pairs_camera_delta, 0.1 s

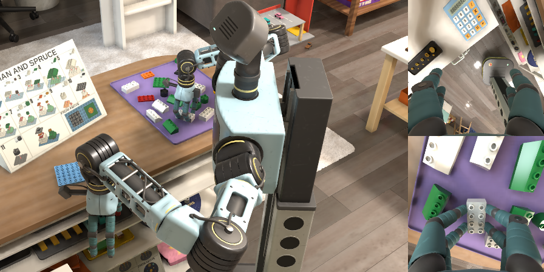R -68 -81 2004, -4 78 63, 41 -56 72, 24, tips 19 -19 130, 19 21 131, -19 20 131, -19 -20 131. L -220 208 1231, -3 78 63, 0 -63 78, 112, tips 19 66 131, 19 -66 131, -19 -66 131, -19 66 131. Base. Camera 1231, 3 -78 -63

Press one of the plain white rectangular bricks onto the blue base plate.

R: position x=-13 y=-17 z=-27 rotation rx=+0.1 ry=-1.3 rz=-1.1 grip=-15 thumb thumb_x=+0 thumb_y=+28 thumb_z=-15 index index_x=+0 index_y=-42 index_z=-27 middle middle_x=+0 middle_y=-41 middle_z=-28 ring ring_x=+0 ring_y=+40 ring_z=-26 | L: position x=+0 y=+0 z=+0 rotation rx=+0.0 ry=+0.0 rz=+0.0 | base forward=+0 left=+0 turn_left=+0.0
